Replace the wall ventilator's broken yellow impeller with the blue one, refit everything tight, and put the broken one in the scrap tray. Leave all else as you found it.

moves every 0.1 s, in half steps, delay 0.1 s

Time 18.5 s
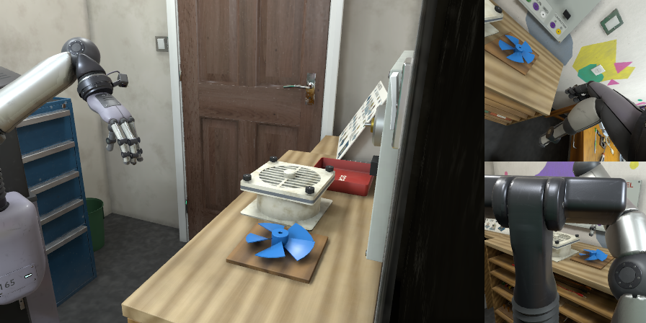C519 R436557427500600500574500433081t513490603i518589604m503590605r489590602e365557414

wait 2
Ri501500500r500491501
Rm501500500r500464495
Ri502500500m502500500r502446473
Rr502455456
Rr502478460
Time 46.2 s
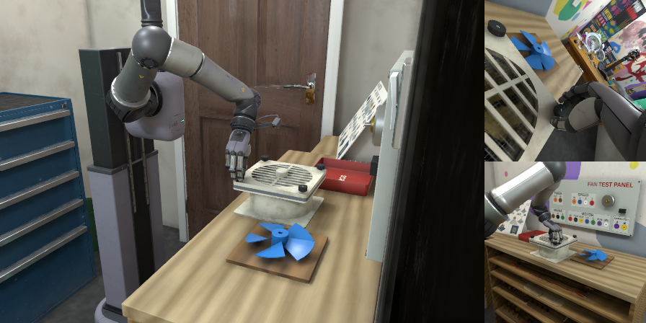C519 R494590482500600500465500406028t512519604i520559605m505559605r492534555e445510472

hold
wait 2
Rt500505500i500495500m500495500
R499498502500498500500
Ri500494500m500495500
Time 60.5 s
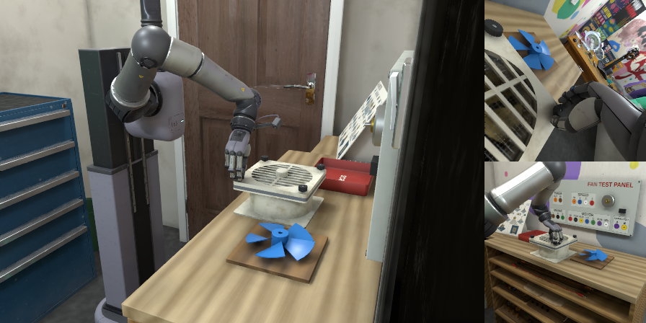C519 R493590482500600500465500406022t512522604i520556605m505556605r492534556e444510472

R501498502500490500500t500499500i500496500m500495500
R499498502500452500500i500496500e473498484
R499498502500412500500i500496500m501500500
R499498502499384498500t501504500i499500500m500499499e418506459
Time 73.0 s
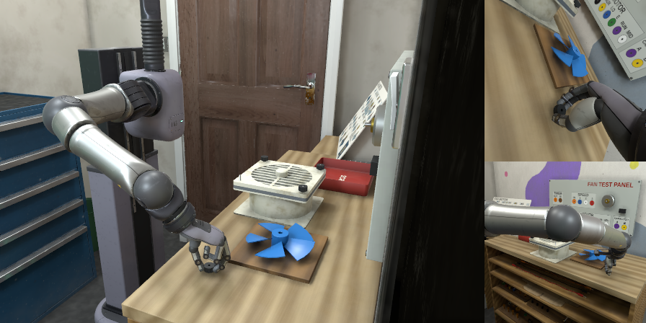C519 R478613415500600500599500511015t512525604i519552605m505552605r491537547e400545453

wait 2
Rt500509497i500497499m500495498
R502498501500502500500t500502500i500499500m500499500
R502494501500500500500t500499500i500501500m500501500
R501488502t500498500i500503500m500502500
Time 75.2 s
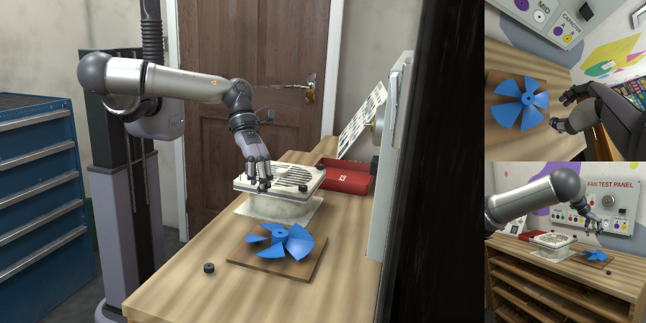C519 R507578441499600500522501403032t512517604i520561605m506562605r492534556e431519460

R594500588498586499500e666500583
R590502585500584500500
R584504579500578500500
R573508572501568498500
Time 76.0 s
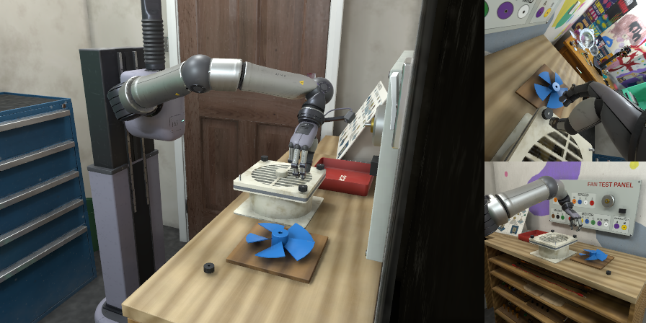C519 R532581463500600500446500416032t512517604i520561605m506562605r492534556e469526485

R498504499500500500500
R499500502
hold
hold
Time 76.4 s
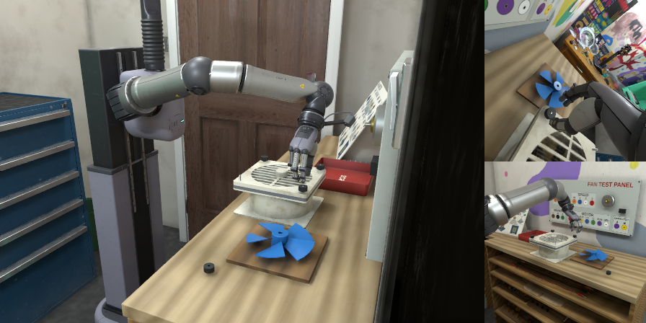C519 R532582463500600500446500416032t512517604i520561605m506562605r492534556e470527485

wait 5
R497510503
R495524503500498500500
R496534501500496500500
R498532501501496498500
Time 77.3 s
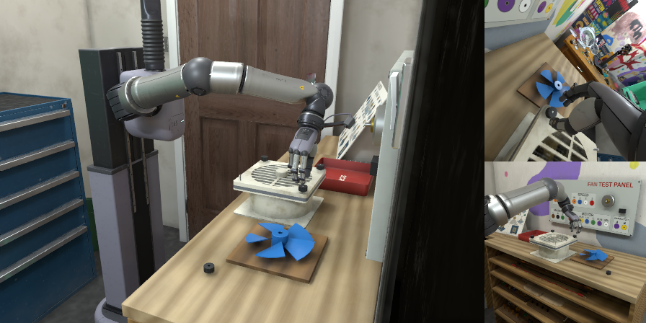C519 R531585463500600500447500415032t512517604i520561605m506562605r492534556e469528484

R499524502501496498500e499514489
R499516502
hold
hold
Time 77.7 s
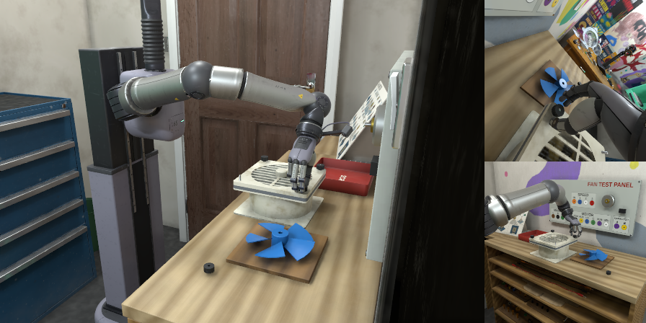C519 R531590463500600500449500414032t512517604i520561605m506562605r492534556e469530483

hold
hold
Rt500508500i500493501m500492500
Rt500511500i500490501m500489500
R499498502499498502500t500504500i500496500m500497500
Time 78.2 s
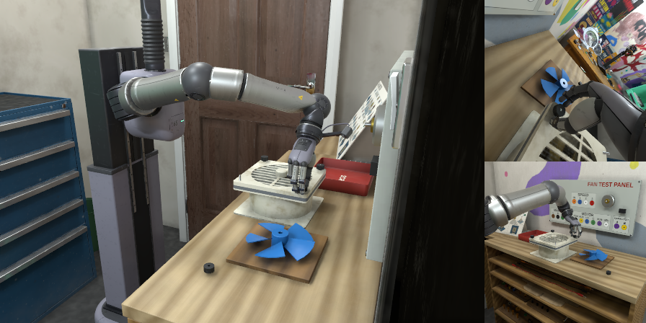C519 R532590463500600500449501414022t512522604i520557606m506556605r492534556e469530483

Rt501505499i499498499m499498499r500500499
R499498502500498500500t501509497i499498498m499497498r500500497
R498498501498490499500t501514496i499496499m499494498
R498498501498456499500t501510497i500497499m500496498
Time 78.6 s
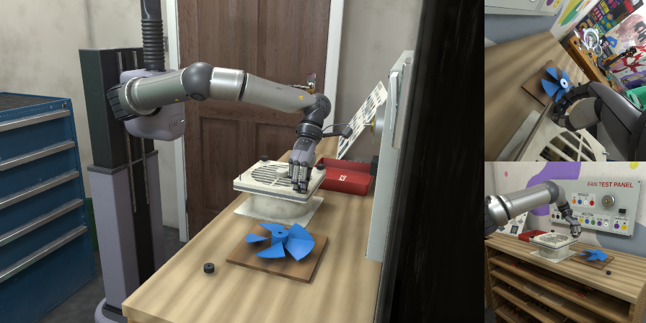C519 R532590463500600500451500413016t513525604i520554605m505554605r492534553e469529483

R498498499500418500500t500508498m500497499r500500498
R498496499500392500500t500509498i500496499m500496499r500500498e428460438
R498496501500382500500t500511497r500500498
R498498501500378500500t501513496i499496499r500500498
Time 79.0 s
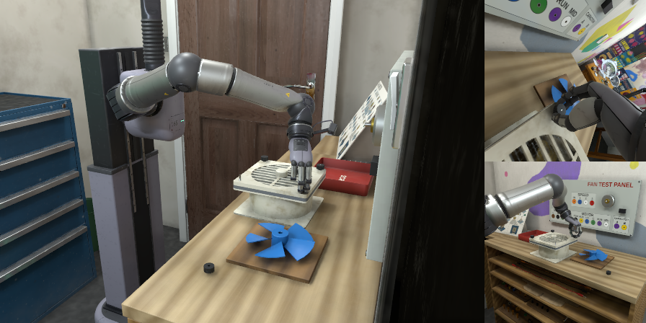C519 R532590463500600500506500400016t513525604i520553604m505553605r492534551e459523474

R498498501500376500500r500500498e411494434
R498498501500376500500t501514496i499495499m500495498r500500498
R499498502500378500500t500513496r500501498
R499498502500382500500
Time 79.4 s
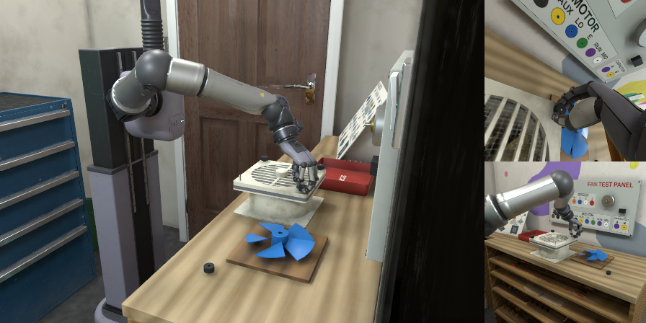C519 R531590463499600500573501432015t514526604i520554605m505553605r492534549e444523463

R499498502501386498500i499494498e445538460
R500498500501394498500
R500498500501402498500r500501499
R502498501498404499500
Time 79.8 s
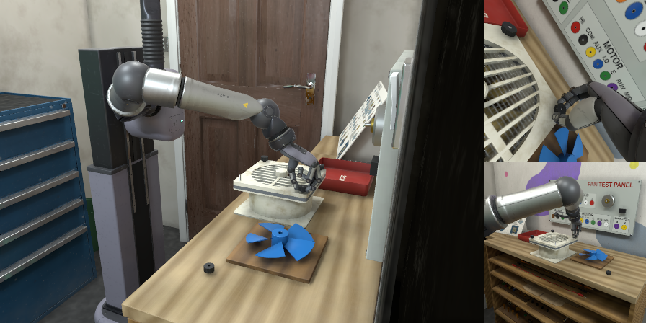C519 R531590463499600500600501492015t513526604i520554605m504554605r492535548e436529458

R501498502498404499500
R499498502500396500500e532560498
R499498502500388500500
R501498502501382498500
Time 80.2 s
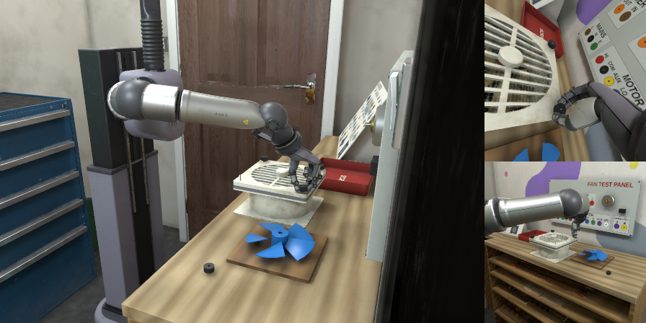C519 R531590463499600500586501552015t513526604i520554605m505554605r492536547e440539457

R501498504501382498500
R501498504501390498500
R501498504500406500500
R499498504500440500500
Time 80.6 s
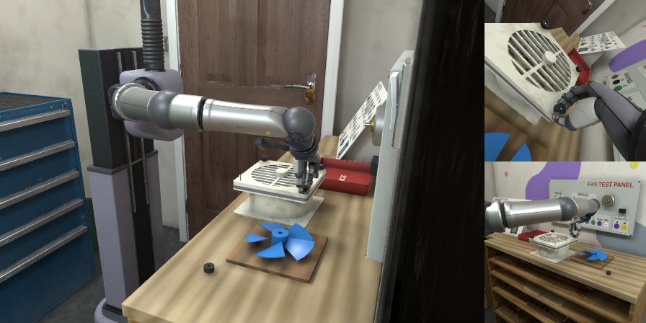C519 R532590463500600500535500594015t513526604i520554605m505553605r492536547e458544467

R498498506500470500500t499512496
hold
hold
hold
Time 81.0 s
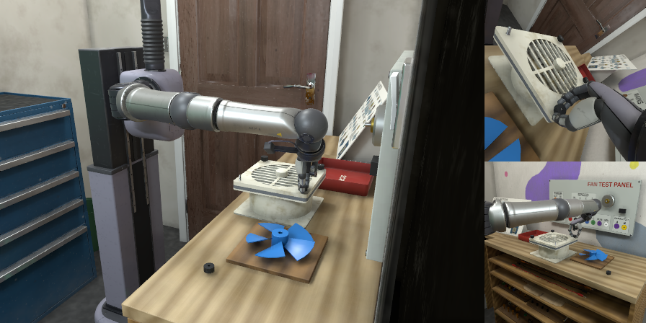C519 R531590463501600501522499598015t512526604i519553604m505553605r492536547e463545472

R499498504498510501500t500510497i500496499m500496498
R499498502498524501500t500503500i500499500m500499500
R499498502498554501500t500499500i500501500m500501500e429490441
R499498502498584501500t500498500i500503500m500502500
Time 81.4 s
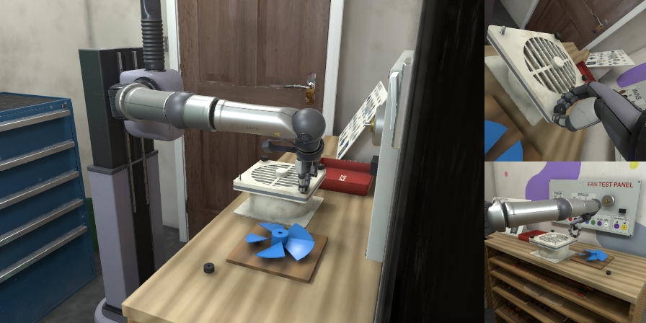C519 R532590463500600500536500593017t512524604i520554605m505554605r492536547e458544467

R499498502498610499500t501497500i500504500m500504500
R497496503499622498500m500503500
R498496506501620496500e414458466
R498496508501614496500t500498500m500501500r500499502
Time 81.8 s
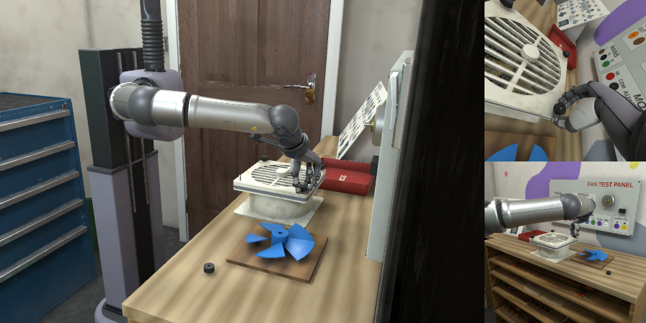C519 R531590463499600499588502548023t512522604i520558605m505557605r492536547e439538457

R500498506503606497500m500501500r500499503e469428506
R501498504502602499500r500499504
R501498504502600499500t500499500i500501500m501501500r500499505e516422533
R499496502501602498500r500499505
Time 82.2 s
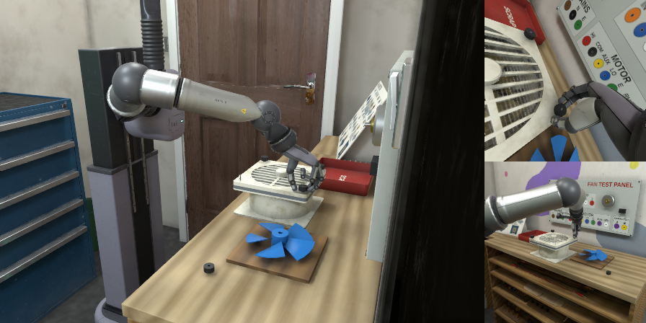C519 R531590463499600500599501486025t512521604i520558605m505558605r492534551e437525460

R500496500501610498500e542448543
R500496500498620499500
R502496501498628499500i500501501m500501501r500500501
R502496501499632498500e585486567
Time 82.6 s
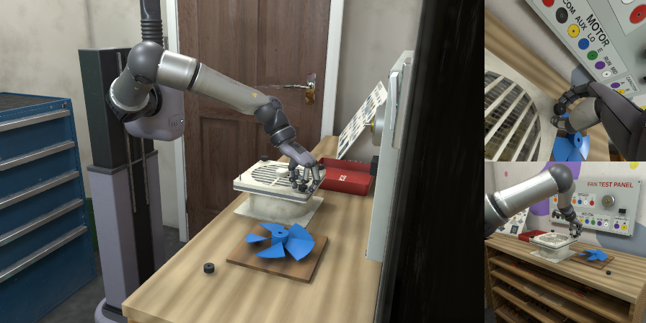C519 R531590463499600500566501425026t512520604i520559605m506559605r492534555e447516469

R501498502499632498500
R501500504498632499500e589528566
R501498504500632500500
R499500504500632500500
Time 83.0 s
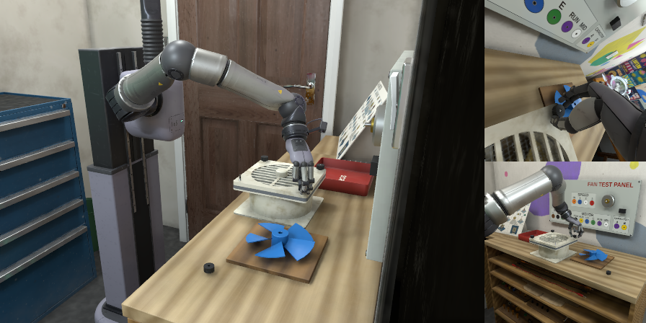C519 R532590463500600500489500401027t512520604i520559606m505560606r492534555e463519481

R498498506500624500500
R499498504500610500500
R499498504498586499500
R498498501498550499500
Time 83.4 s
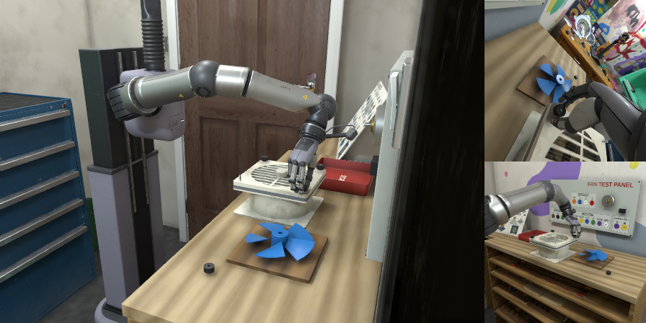C519 R532590463500600500428500431027t512520604i520559606m505560606r492534555e475533492

hold
R498496501
R498496501500500500500
R499498502
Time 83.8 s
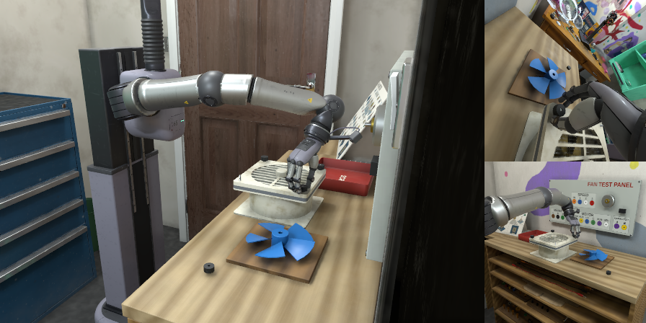C519 R531590463500600500422500438027t512520604i520559606m505560606r492534555e477536493

hold
hold
Rt500504501i500494500m500494500
R499498502500498500500
Rt500505500i500493499m500494499
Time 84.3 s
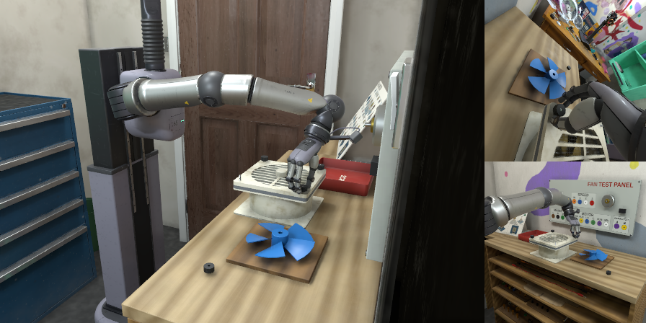C519 R532590463500600500422500438023t512521605i520557606m505557606r492534555e477536493

R499498502500490500500t500506500i500495500m500495500
R498498501500462500500t501506498i500497499m500498499e476460468
R498496501500428500500t501510497i499495498m500496498r500500498
R498496501501400498500t501515495i499493498m499494497
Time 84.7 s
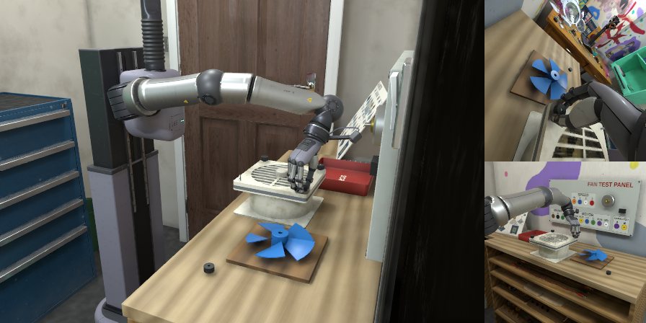C519 R532590463500600500431500428016t513524605i520553606m505553606r492534555e473530489

R498496501501386498500i499494498r500500497e429422441
R498496501500380500500i499493498m500494497
R498496501500376500500m500494498r500500498e420454436
R498496501500376500500r500500498
